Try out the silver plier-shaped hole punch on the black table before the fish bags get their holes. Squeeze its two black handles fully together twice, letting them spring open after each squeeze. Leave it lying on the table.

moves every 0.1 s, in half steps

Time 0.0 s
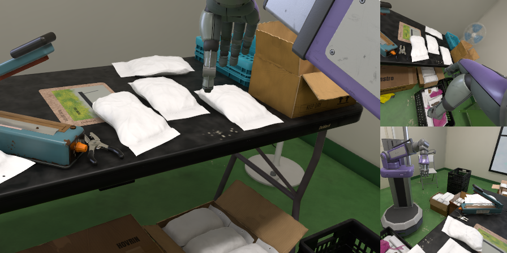C527 R512555406500600500517500599093t515490622i521603619m504605623r487605619l472601598e526513360

R503498499
Rm500499500
Ri498500500m500485501r500493502l500498501
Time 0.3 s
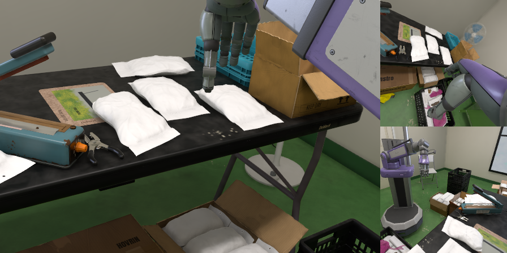C527 R512555406500600500517500599093t515490622i521603619m504604623r487605620l472601598e526513360

Ri496500500m500461494r500464501l501481507
Ri495500500m501442477r501442485l504457503
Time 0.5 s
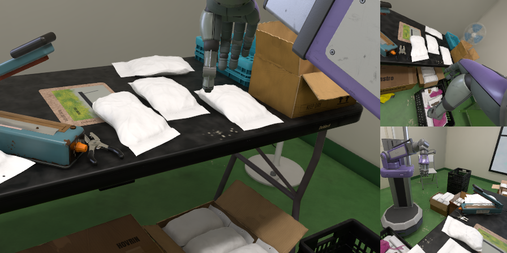C527 R512555406500600500517500599086t515490622i519603619m504579622r487584623l472591603e526513360

Rm502448466r503438464l509439482
Rm502469470r504460461l509451468
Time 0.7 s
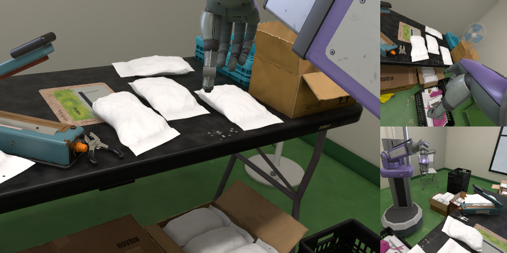C527 R512555406500600500517500599068t515490622i516603619m505543599r490541600l477548596e526513360

Ri499500500m501488483r503483471l507473470
Rm501497493r501497489l503492483
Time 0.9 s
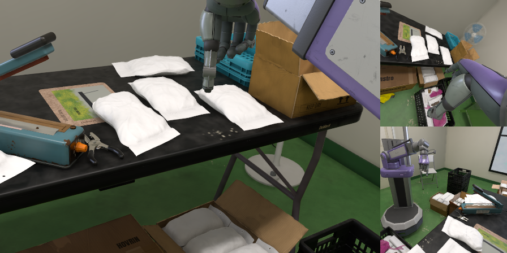C527 R512555406500600500517500599065t515490622i516603619m506537589r491532582l481534575e526513360

Rm500499497r500499494
R496504505501502503500t500504500i500497501r500499497l501499497
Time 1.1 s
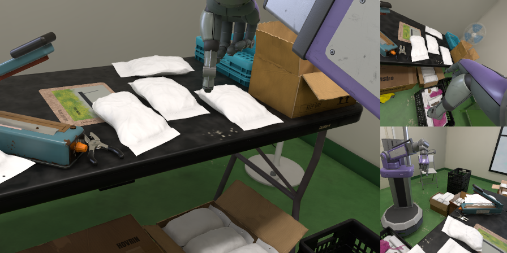C527 R512555406500600500517500599065t515490622i516603619m506537587r491533581l481533572e526513360

R491514512501504503500t500505500i500496501
R481530525502508505500t500505500i500496501
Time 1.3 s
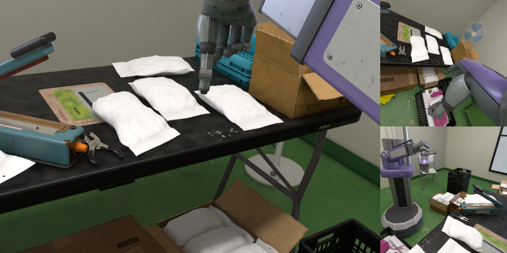C527 R510558408499600500519500598059t515494622i516600620m506537587r491532579l481532571e525514360

R471544536504512510500t500505500
R462556547506516513500t500504500
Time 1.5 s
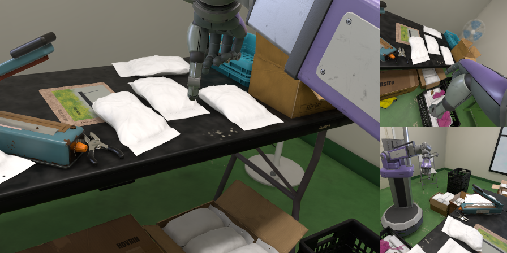C527 R508561411496600501522500597057t515496622i516599620m506537587r491531579l481532571e522518363

R454564555507518516500
R450570560507518516500
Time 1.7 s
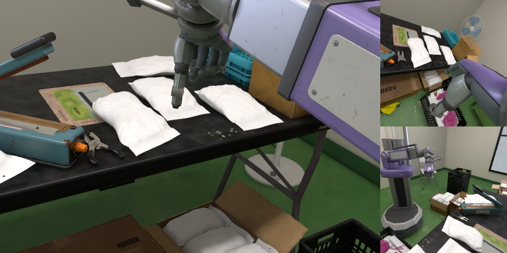C527 R502570418490599504530499595054t515498622i516599620m506537587r491531579l481532571e518523368

R450572560507518516500
R451572558507520516500
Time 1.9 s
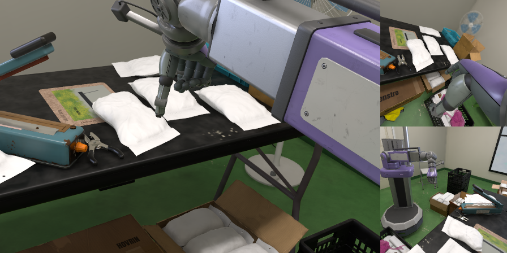C527 R496577424486599507536499593054t515498622i516599620m506537587r491531579l481532571e514530373

R450572560509520516500t500508501i500498501r500500498l501500499
R450572560509520516500t501525499i500481503m500498496r500499496l501500497
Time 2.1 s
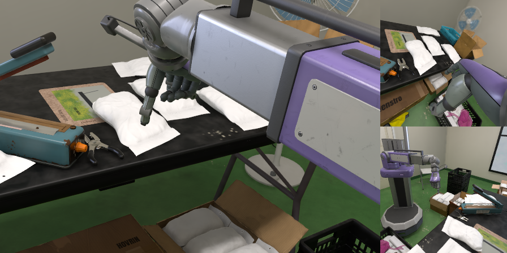C527 R491585430481598510543499591050t515502623i516598620m506536587r491531578l482532570e509536378

R450572560509520516500t500499500i500502500m501500500r500500499l501500500
R450572560507520516500i500503499m500500501r500500501
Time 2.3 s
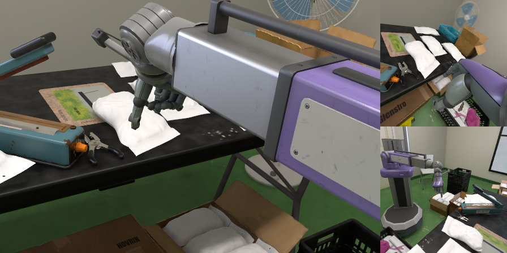C527 R486592436477596514549499587040t515509623i516592622m506536585r491531577l482532569e504543383

R450572560507520516500t499494499i499499500
R451572558507518516500t500498499i500496501
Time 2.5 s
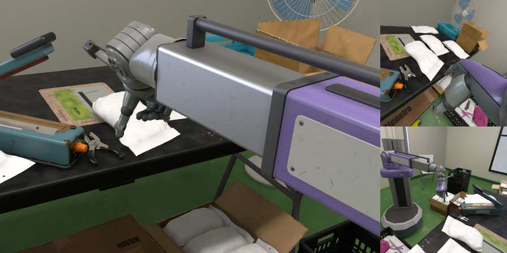C527 R480599443473595518555500584046t515504622i515593621m506536587r491531578l482532570e499550388

R452572556507518514500t500498499i500499500
R455568549506514513500t500494500i500505499
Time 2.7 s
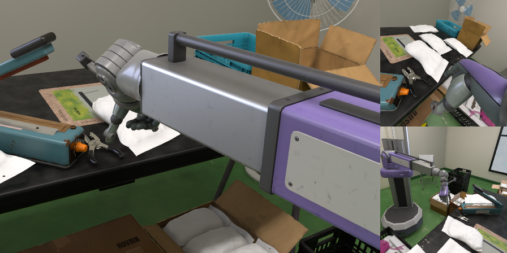C527 R475607449470593521560501580047t515502622i515593622m506536587r491531578l482532570e494557393

R460562542504512510500
R471548529
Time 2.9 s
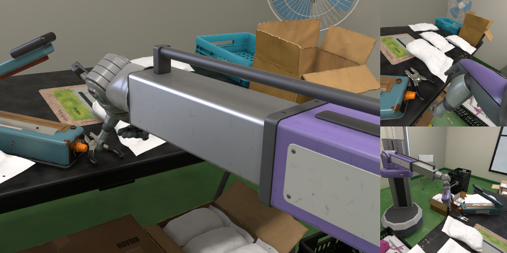C527 R472612452468592523562502579051t515500622i515595621m506536587r491531578l482532570e490563397

R482532519503504503500
R492518510
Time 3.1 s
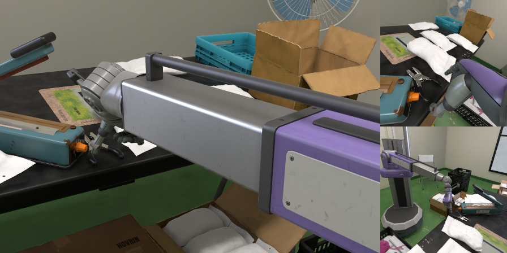C527 R469616454467591525563502577052t515499622i515596621m506536587r491531578l482532570e487567399

R496508505
hold
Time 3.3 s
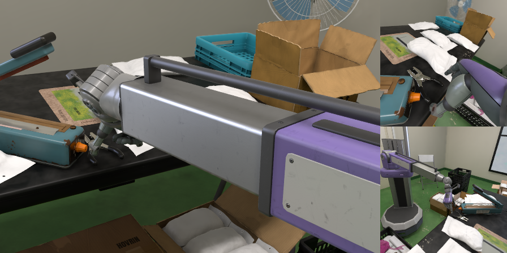C527 R469617455467591525563502577052t515499622i515596621m506536587r491531578l482532570e487568400

R500500500
R501498498
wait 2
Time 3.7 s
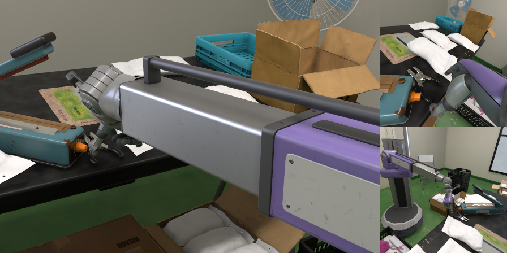C527 R469617455467591525563502578052t515499622i515596621m506536587r491531578l482532570e487569400

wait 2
R503496499
R503496497
hold
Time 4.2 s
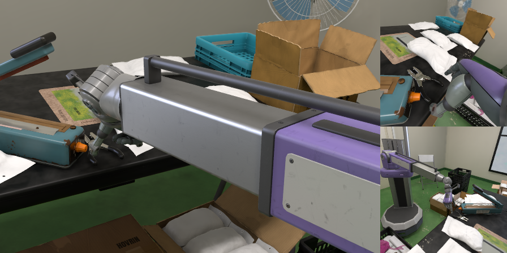C527 R469617455467591525563502578052t515499622i515596621m506536587r491531578l482532570e487568400

hold
hold
R496506505
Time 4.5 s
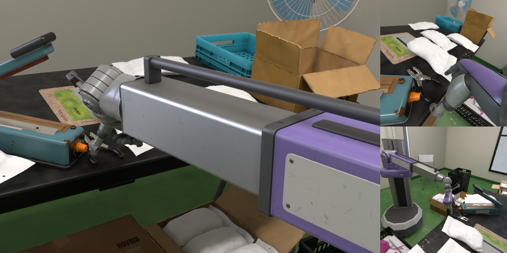C527 R469617455467591525563502578052t515499622i515596621m506536587r491531578l482532570e487568400

R492518510
R489526513498500499500
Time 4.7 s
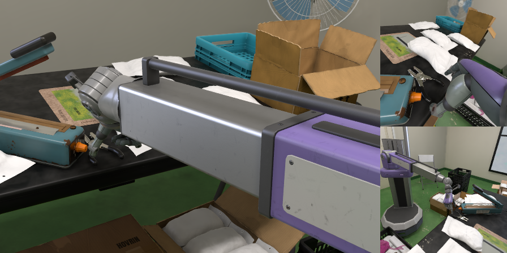C527 R468619456467591525563502578052t515499622i515596621m506536587r491531578l482532570e486570401

R489528511
R490524509
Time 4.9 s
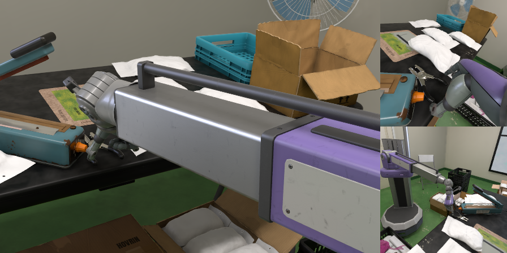C527 R467621457468591524563502577052t515499622i515596621m506536587r491531578l482532570e484572402

R491520507500498500500
R494514504
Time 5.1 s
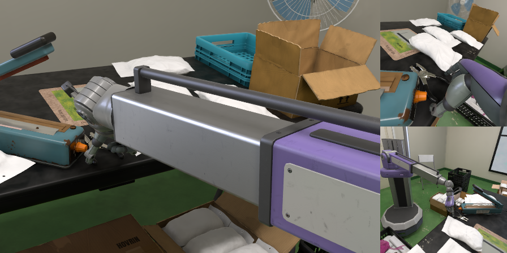C527 R466624458468592524563502578052t515499622i515596621m506536587r491531578l482532570e483574403

R497512503
R497508503
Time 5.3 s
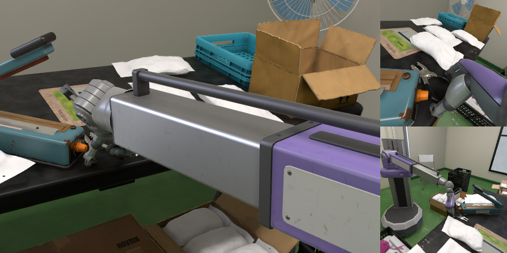C527 R465626458468592524563502578052t515499622i515596621m506536587r491531578l482532570e483576404

R497504501
R500502500
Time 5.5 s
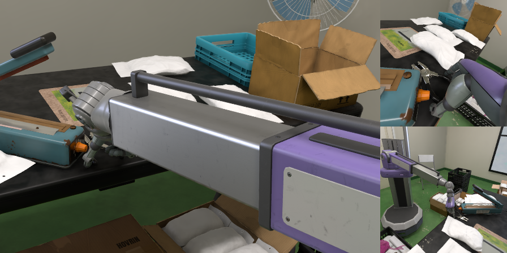C527 R465627459468592524563502578052t515499622i515596621m506536587r491531578l482532570e483576404

hold
hold
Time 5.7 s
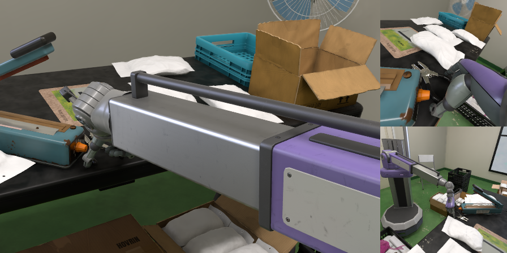C527 R465627459467592524563502578052t515499622i515596621m506536587r491531578l482532570e483577404

hold
Rt500504500i500497501
Rt500507500i500493501
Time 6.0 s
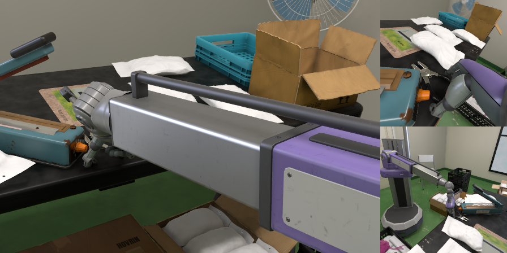C527 R465627459467592523562502578051t515500622i515595621m506536587r491531578l482532570e483577404

Rt500510500i500490502
Rt500512500i500490501
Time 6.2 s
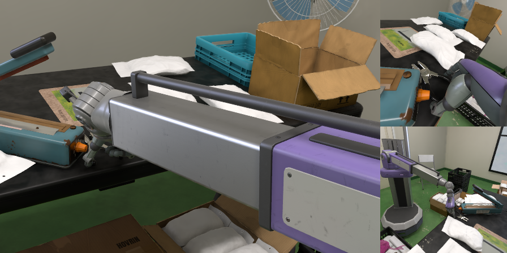C527 R465627459467592523563502578046t516502622i515591622m506536587r491531578l482532570e483577404

Rt499506501i500497501m500500499r500500499
Rt500520499i501483501m500499496r500499496l501500498
Rt501534496i502468500m500498496l502499496
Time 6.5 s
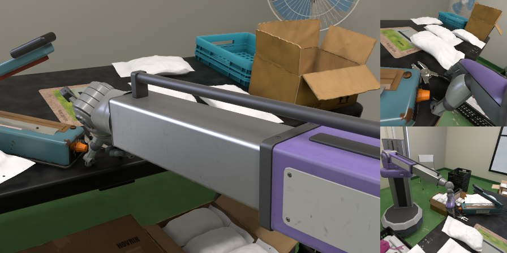C527 R465627459467592523562502578045t516503622i515591622m506536586r491531578l482532570e483576404

Rt502537494i503464498m500498496r500499496
Rt502539491i503462496m501498496r500499496l502499496
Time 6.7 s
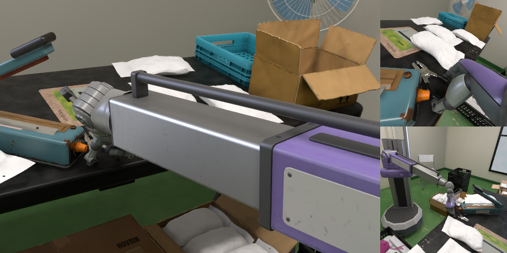C527 R465627459467592523563502578035t516509622i516584623m506534583r491530575l483531567e483576404

Rt502537490i503464495m501498496r500499496l501499496
Rt502536490i502465494m501499496r500499496l501499496
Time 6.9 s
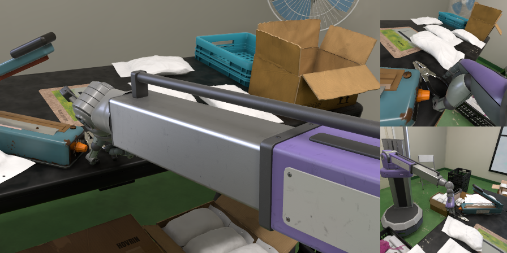C527 R465627459467592523563502578029t515513622i516581623m507533580r492530573l483530564e483576404

Ri503465494m500499496r500499496l501500496
Rm500499496r500499496l501500497
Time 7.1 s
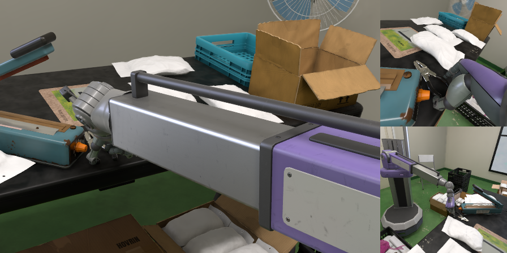C527 R465627459467592523562502578028t515514622i514581623m507533578r492529571l484530562e483576404

Rt503533490m500499496r500499496
Rm500499496r500499496l500500498
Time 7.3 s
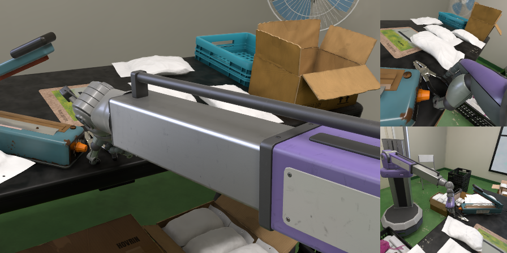C527 R465627459467592524563502578027t515515622i515582623m507532576r492529570l484530560e483576404

Rt502525494i502473497
Rt500509499i500491500m500500501r500501500l500500501
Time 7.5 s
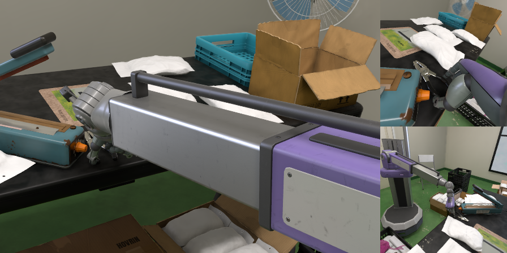C527 R465627459467592524563502578027t515514622i515582623m507532573r492528567l483530558e483576404

Rt500499500i500501500m500501503r500501502
hold
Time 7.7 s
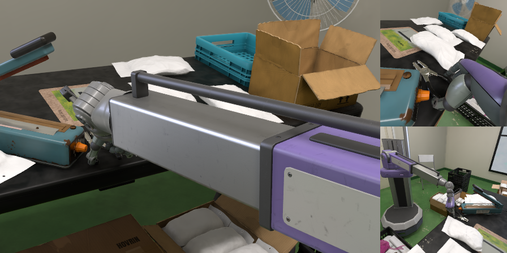C527 R465627459467592523563502578037t516509623i515591622m507532575r492529569l483530560e483576404

Rt499502499r500500501
Rt499503499i501492501
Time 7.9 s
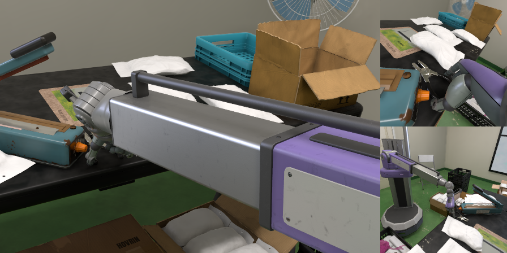C527 R465627459467592523563502578040t517508623i515592622m507532576r492529570l483530560e483576404

Rt498503499i500493501
Rt498500500i500496501m500501503r500500502l500500503
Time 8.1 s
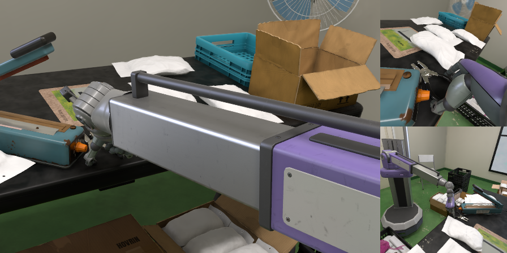C527 R465627459467592523563502578043t517505622i515592622m507533576r492529570l483530560e483577404

Rt498496500i500501500m499502507r500501503
Rt498495500m499503508r499502505l499502506
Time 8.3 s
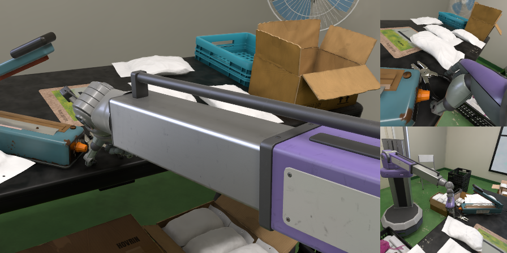C527 R465627459467592523563502578045t516503622i515593622m507533579r492529572l483530562e483577404

Ri500502499m499502507r499502505l499501505
Rt498496499m500502504r500501503l500501504
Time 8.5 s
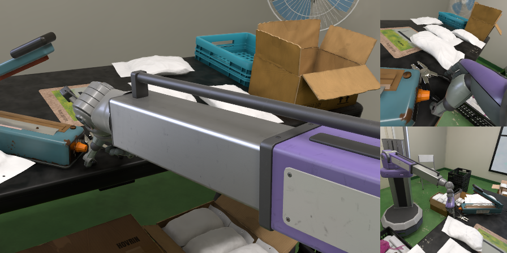C527 R465627459467592523563502578049t516501622i515594621m506535585r491531576l482531566e483577404

Rr500501503l500500504
Rt498497499m500501501l500501502
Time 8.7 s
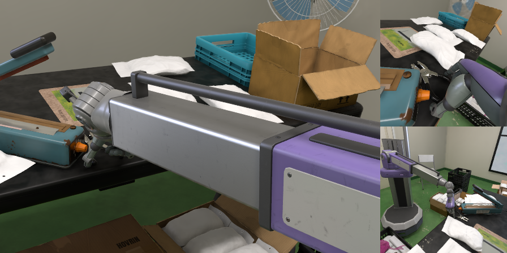C527 R465627459467592523563502578052t515499621i515595621m506536586r491531578l482531568e483577404

Rl500501502
Rl500501502
Rl500501502
Rt499500500
Rt500503501i500497501
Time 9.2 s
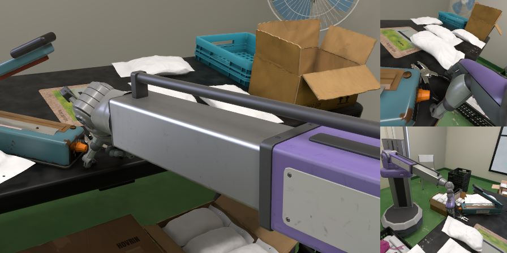C527 R465627459467592523563502578053t514498621i515595621m506536586r491532578l482532570e483577404

Rt501507501i500493501
Rt501510501i500490502
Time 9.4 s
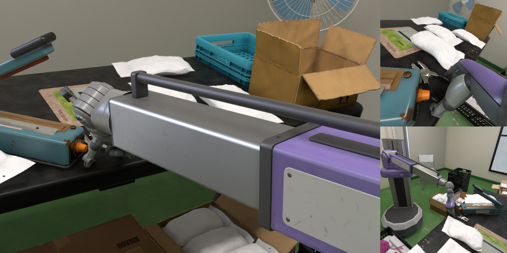C527 R465627459467592523563502578048t515500622i515591622m506536586r491532578l482532570e483577404

Rt500512500i500490501
Rt500506501i500496501
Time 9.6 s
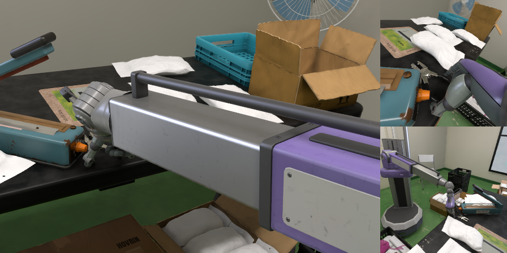C527 R465627459467592523563502578047t515502622i515590622m506536586r491532578l482532570e483577404

Rt500520500i501482501m500499497r500499496l501500498
Rt501534496i502468499m500498496l501499496
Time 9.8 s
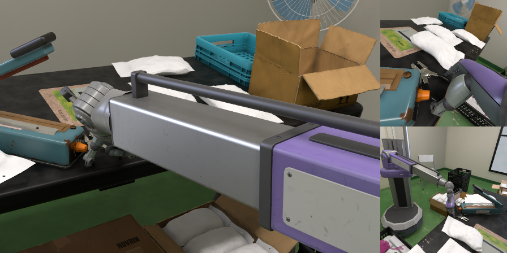C527 R465627459467592523562502578046t515502622i515590622m506536586r491532578l482532570e483576404

Rt502538495i503464498m500498496r500499496l502499496
Rt502540492i503462496m501498496r500499496l502499496
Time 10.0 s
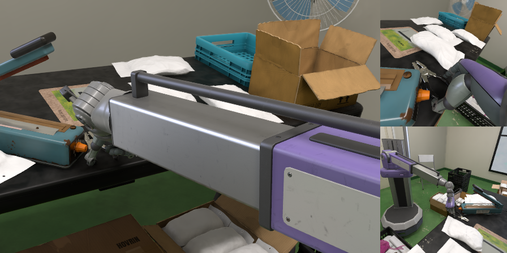C527 R465627459467592523562502578034t516509622i516582623m506534582r492531575l483531566e483576404

Rt502538490i503464494m501498496r500499496l501500496
Ri503466494m500499496r500499496l501499496
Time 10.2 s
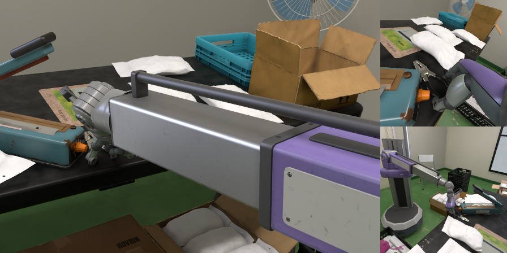C527 R465627459467592523562502578029t515512622i516579623m507533580r492530573l484531564e483576404

Ri503467494m500499496r500499496l501499496
Ri503466494m500499496r500499496l501500496
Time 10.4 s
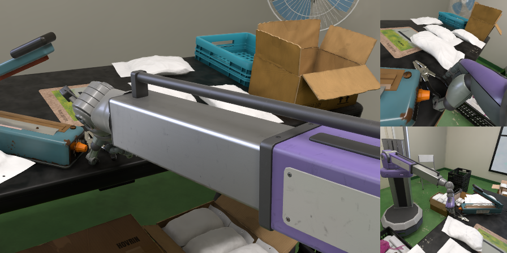C527 R465627459467592523563502578028t515513622i516580623m507533577r492530571l484530561e483576404

Rm500499496r500499496
Rm500499496r500499496
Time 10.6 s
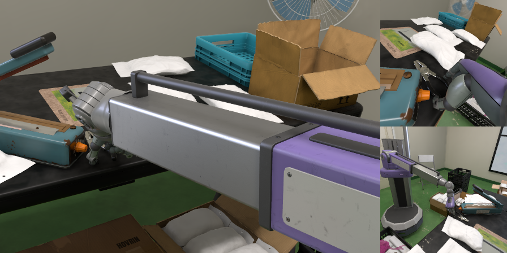C527 R465627459467592523562502578028t515513622i514580623m507532575r492529569l484531559e483576404

Rt502525495i503474497l500500499
Rt500509499i501491500m500500501r500501500l500500501
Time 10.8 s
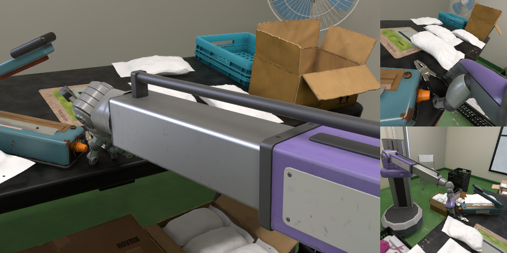C527 R465627459467592524562502578028t515513622i514580623m507532573r492529567l484531558e483576404

Rt500499500i501500500m500501503r500501502
Ri500499500
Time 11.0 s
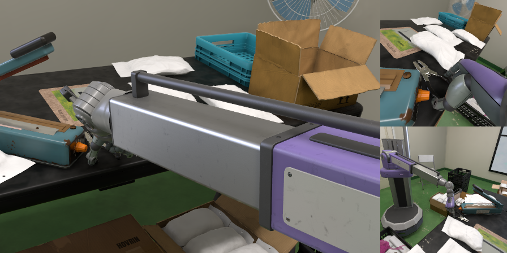C527 R465627459467592523563502578038t516509623i514591622m507532575r492529569l484531559e483576404

Rt499501499i500493501r500500501
Ri500490502
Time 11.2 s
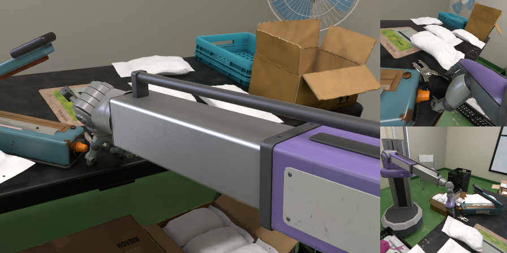C527 R465627459467592523563502578042t517506623i514592621m507533576r492529570l484531559e483576404

Rt498502499i501491502
Rt498499499i501495501m500501503r500500502l500500502
